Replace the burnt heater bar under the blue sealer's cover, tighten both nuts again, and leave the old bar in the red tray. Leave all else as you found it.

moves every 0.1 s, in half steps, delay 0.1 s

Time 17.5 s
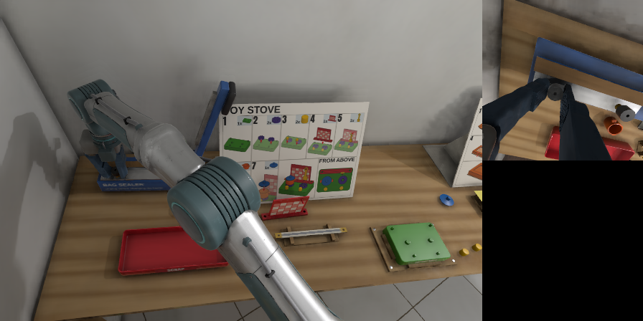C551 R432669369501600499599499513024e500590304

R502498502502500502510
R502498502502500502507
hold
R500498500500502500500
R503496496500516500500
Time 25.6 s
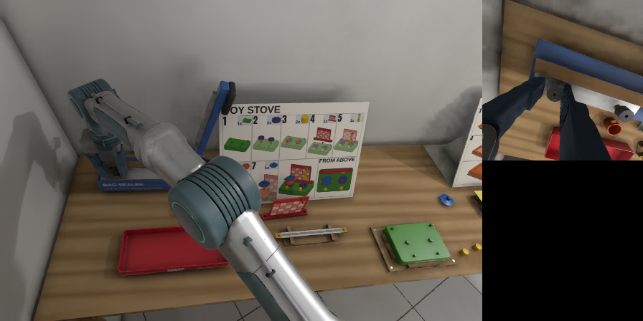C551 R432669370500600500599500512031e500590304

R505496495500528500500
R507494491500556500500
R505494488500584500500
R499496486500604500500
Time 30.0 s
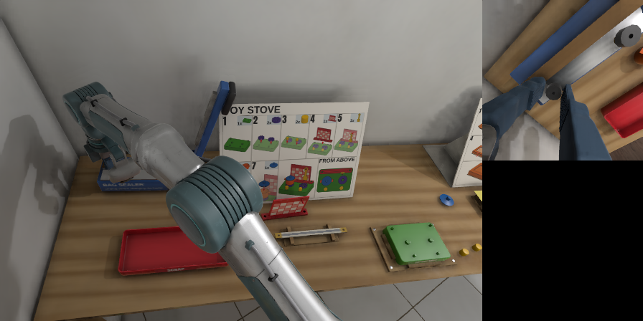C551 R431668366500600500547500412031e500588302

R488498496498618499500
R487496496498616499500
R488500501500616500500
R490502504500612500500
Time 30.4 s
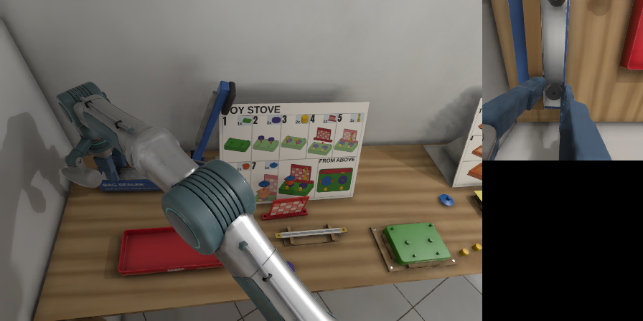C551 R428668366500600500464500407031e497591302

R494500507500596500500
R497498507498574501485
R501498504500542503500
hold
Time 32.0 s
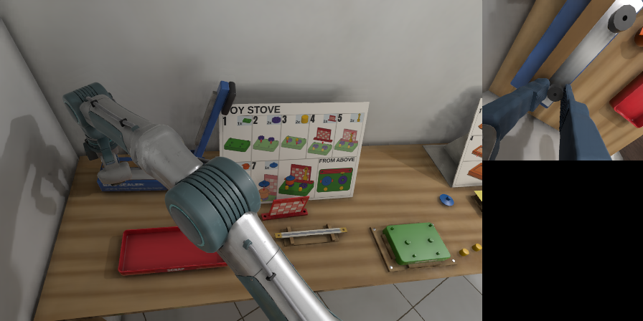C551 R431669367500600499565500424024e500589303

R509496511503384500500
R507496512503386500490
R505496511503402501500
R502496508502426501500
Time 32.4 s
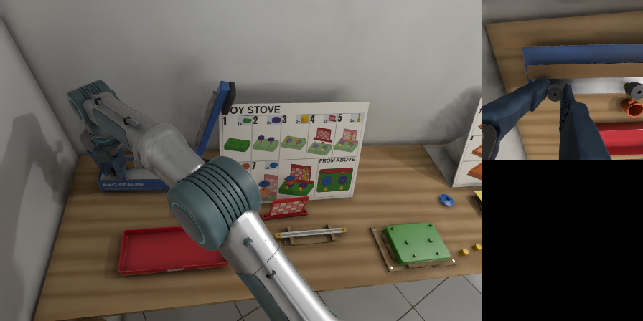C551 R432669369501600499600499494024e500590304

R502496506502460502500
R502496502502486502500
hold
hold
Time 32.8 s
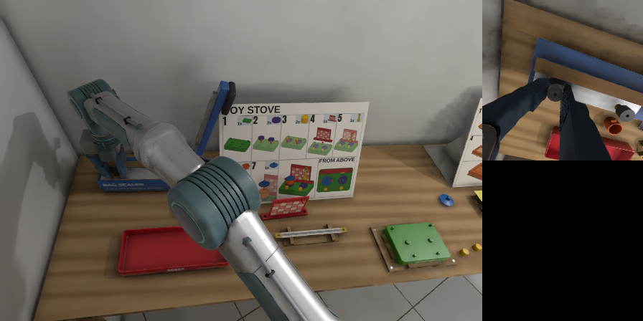C551 R432669369500600500599500513024e500590304

hold
hold
R502496500500500500510
R502496500500500500507
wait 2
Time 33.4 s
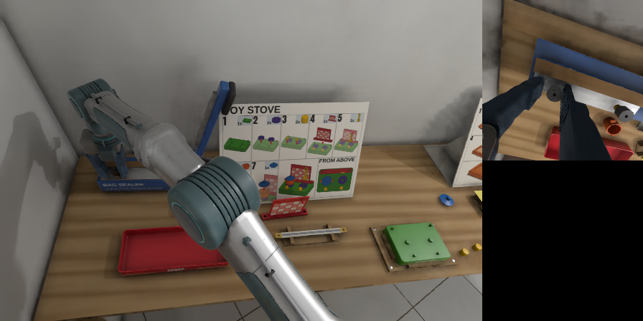C551 R432669370501600500599499513031e500591304

R503496496500516502500
R505494493500542502500
R505494488500572500500
R502496486500596498500
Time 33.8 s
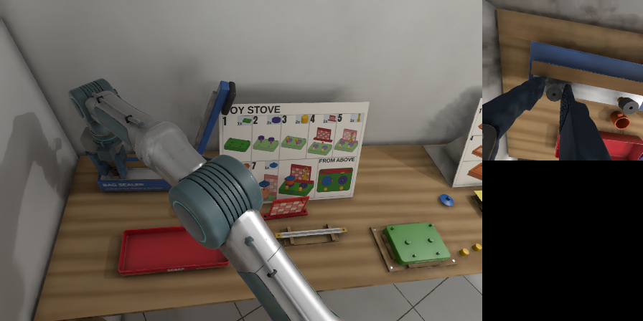C551 R432668369500600500599500485031e500589303

R498496486500612500500
R495498487500616500500
R493496488500616500500
R489498491497616500500
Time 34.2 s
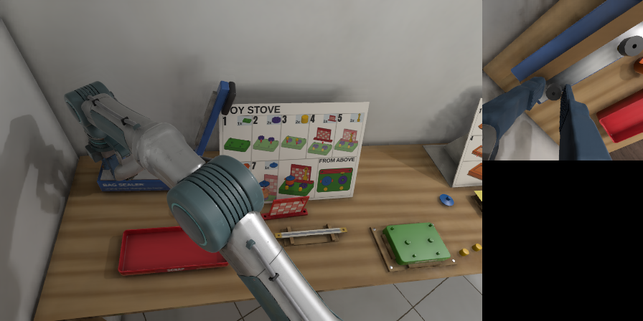C551 R431668366500600500556500417031e500587302

R487498494497618501500
R486498497500618500500
R488498498500616500500
R488500503500616500500
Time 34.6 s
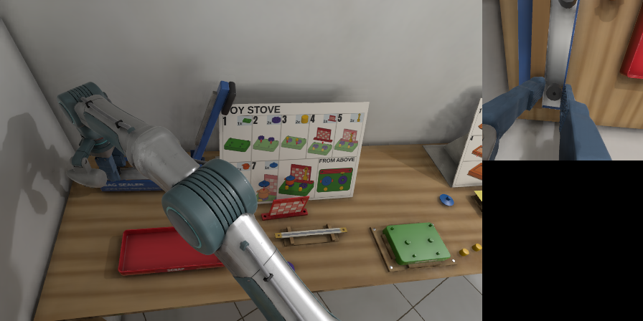C551 R428668365500600500474500403031e498590302

R491502506498606501500
R495500507498586501500
R501498504501558502485
R501496501501526501500
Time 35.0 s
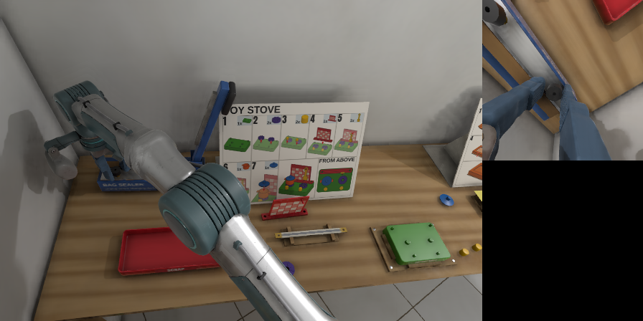C551 R426669367500600500422500437031e496594303

hold
R501496498500500500500
hold
hold
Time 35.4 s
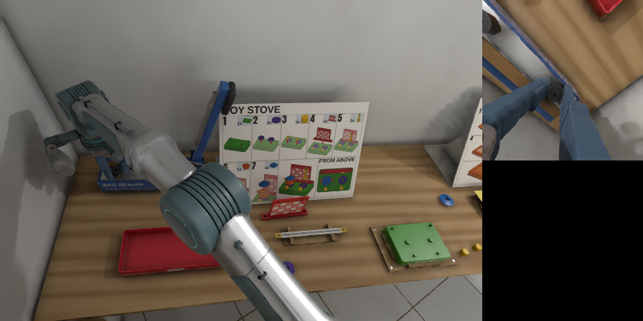C551 R427669367500600500420500440024e496594303

R502496497500484500500
R505496496502458501500
R508496496502428501500
R511496494501402501500
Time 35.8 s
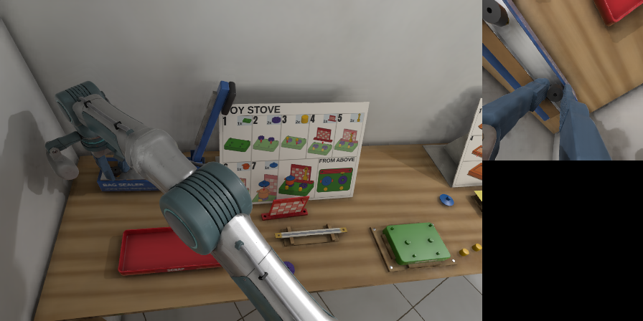C551 R427669367500600500440500420024e497592303

R514496495500388500500
R514496497502384499500
R515496501502384500500
R514496502502384500500
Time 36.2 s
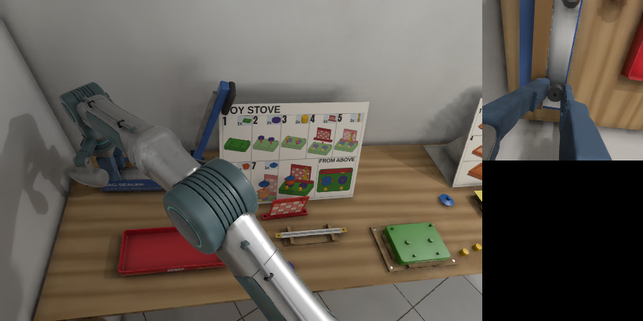C551 R430669366500600500518500402024e499589302

R511496504502384500500
R510496506502382501500
R509496508502382501500
R507496510503384500500
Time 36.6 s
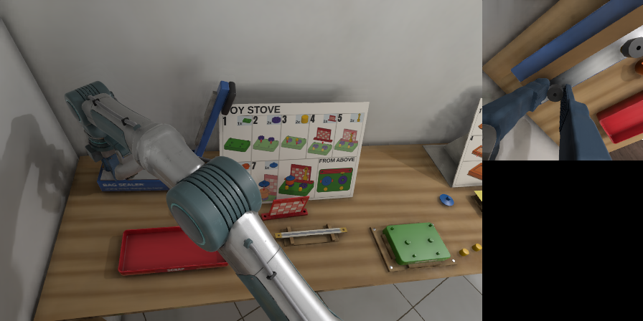C551 R432669367500600499586499449024e500589303

R506496510503394501500
R503496508503414501500
R501496506502442502510
R502496502502472502507
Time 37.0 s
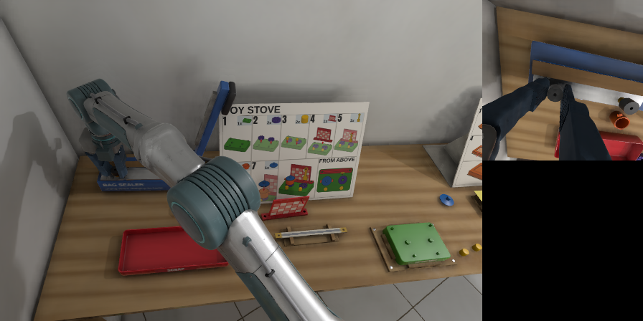C551 R432669369501600499600499509024e500591304

hold
hold
R503498496500516500500
R505496493500542500500
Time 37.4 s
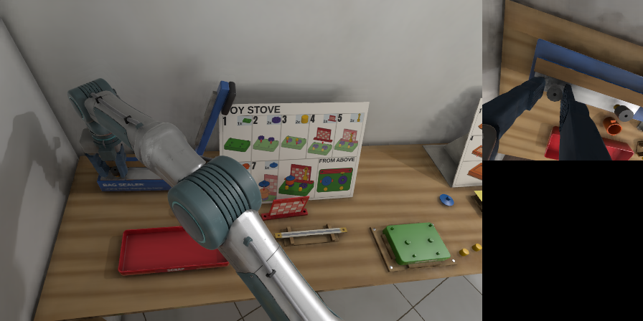C551 R432668369500600500600500509031e500590304

R505494488500572500500
R502494486500598500500
R498496486500612500500
R495498487498616501500
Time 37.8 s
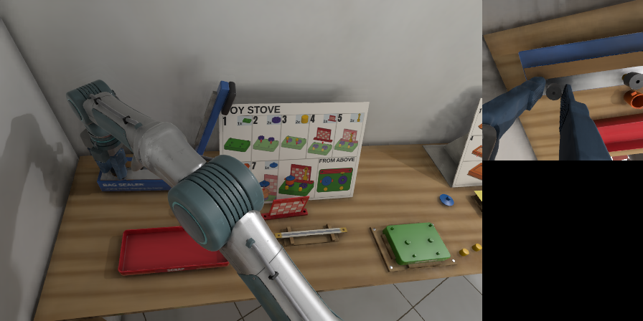C551 R432668367500600500585500447031e500588302

R491498489498616501500
R489498491499616501500
R487498494500616500500
R489496496498616499500
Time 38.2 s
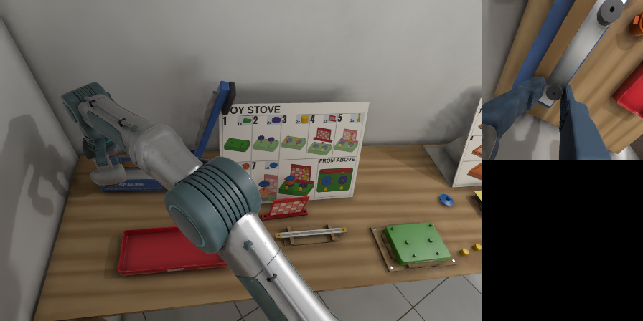C551 R429668366500600500516500401031e499588302

R488498498498616500500
R488500503500618500500
R491502504500606500500
R495500507500586500500
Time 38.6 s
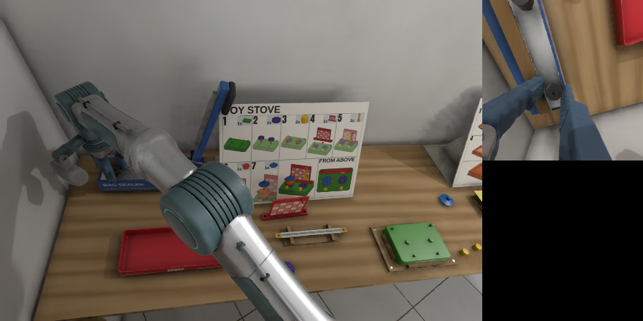C551 R427668366501600500439500421031e497593303

R501498507500558503485
R503498503500528503500
hold
hold
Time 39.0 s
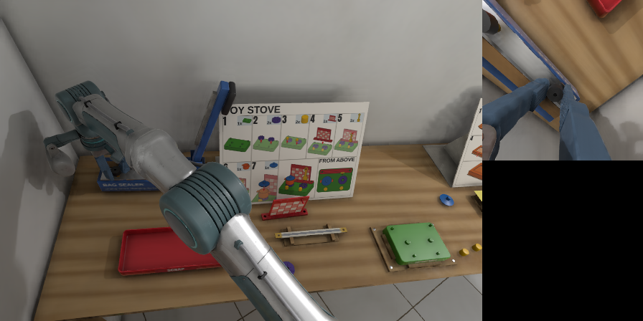C551 R426669367500600500420500440024e497593303

R502494497500484500500
R506494495501460498500
R509494495503432500500
R511494494500408500500
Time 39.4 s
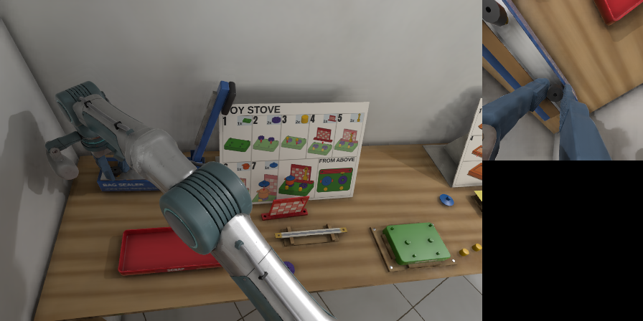C551 R427669367500600500439500421024e497592303

R514492495500394500500
R514492497502390499500
R514490498502400499500
R512490499502418500500
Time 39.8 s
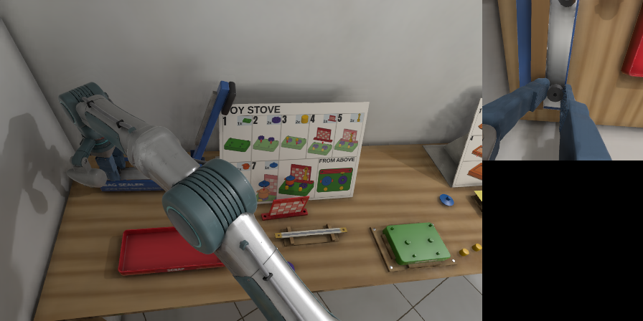C551 R429668366500600500510500401024e499589302

R508496501500444500500
hold
R503498499500494500500
hold
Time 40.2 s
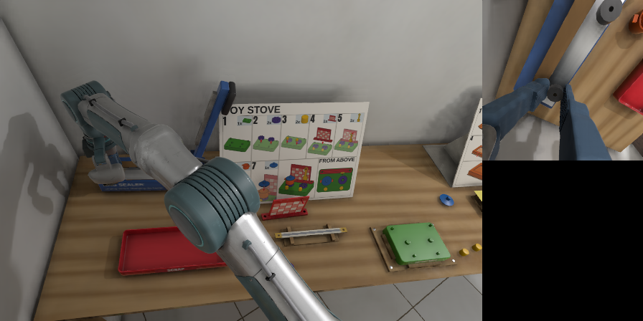C551 R430668366500600500535500406024e499589302

hold
R503494499
R503488499
R503480497
R501472492
R497464473500504500500
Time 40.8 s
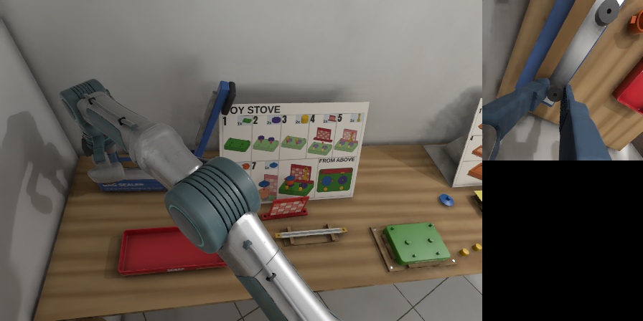C551 R430665366500600500534500406024e500587302

R493462450500506500500
R486468421500508500500
R482480399500510500500
R478496386498512499500
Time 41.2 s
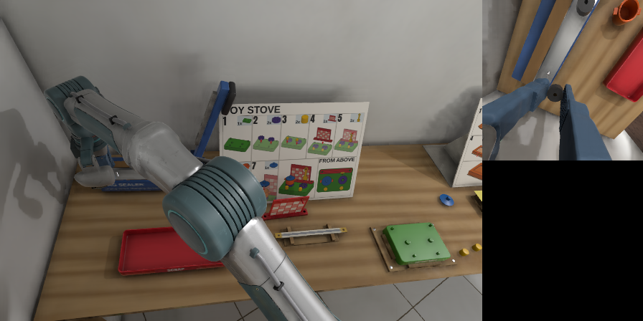C551 R427659354500600500530501405024e501578292

R477510384498512499500
R475524387498512499500
R478534393498510500500
R483544414498508500500
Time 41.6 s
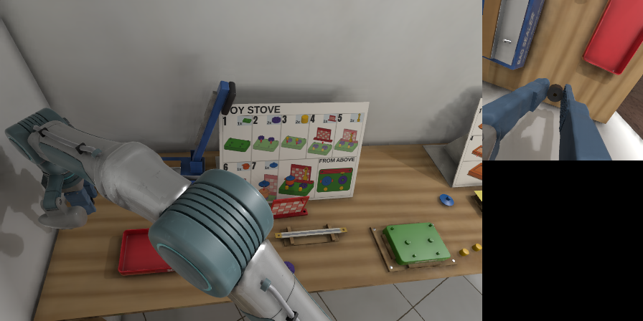C551 R422662330500600501521500402024e499571281

R489552438498506502500
R495558464
R501560486
R503556496
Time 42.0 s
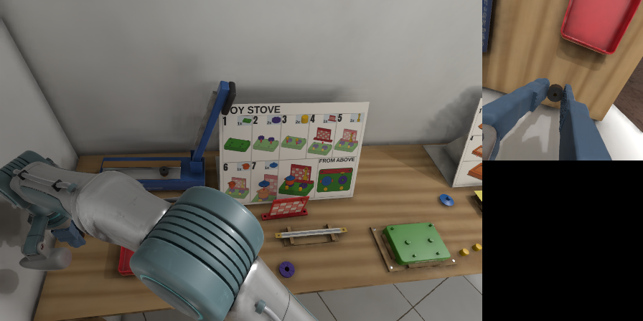C551 R419674319500600500518500402024e496573278

R504546499
R502528498
R502518500
R502508500
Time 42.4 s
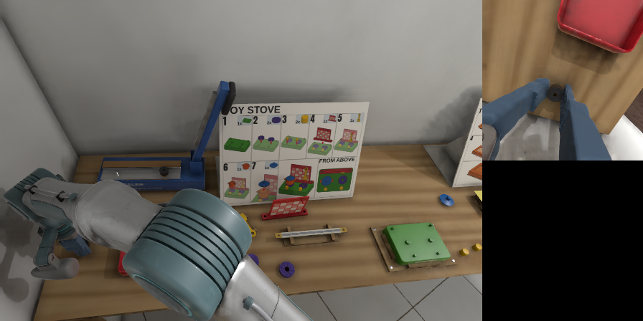C551 R419683319500600499518499402024e494576279

R504504501502502500510
R502498500502502500507
R502496498500500500500
hold
